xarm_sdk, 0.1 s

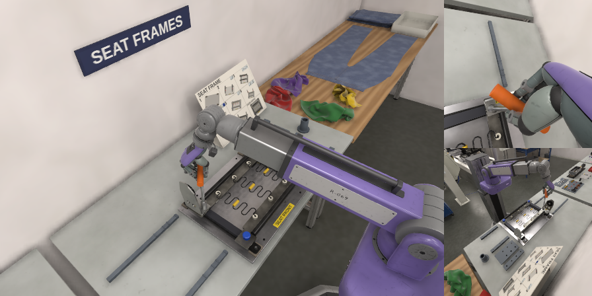R 662 142 259, -20 -17 -96, 73 63 -27, 11, tips 16 32 122, 23 57 122, 5 58 122, -12 58 119, -27 59 108. Base. Camera 166 605 999, 47 -56 -68, -79 -61 -4
arm.set_servo_cartesian([662.2, 142.1, 259.2, -164.6, -0.2, 131.0])
arm.set_gripper_position(96)
arm.move_thumb(16.1, 32.0, 122.2)
arm.move_index(23.4, 56.9, 121.7)
arm.move_middle(4.8, 58.1, 122.2)
arm.move_ring(-12.0, 57.8, 119.4)
arm.move_little(-27.0, 58.6, 107.7)
base.move(0.0, 0.0, 0.0)

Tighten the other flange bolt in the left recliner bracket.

arm.set_servo_cartesian([663.6, 143.1, 260.1, -164.5, -0.2, 121.5])
arm.set_gripper_position(0)
arm.move_thumb(19.0, 68.4, 102.9)
arm.move_index(20.0, 39.3, 115.1)
arm.move_middle(4.4, 50.2, 118.3)
arm.move_ring(-11.6, 53.1, 117.7)
arm.move_little(-26.5, 56.3, 107.8)
base.move(-0.2, 0.0, 0.0)
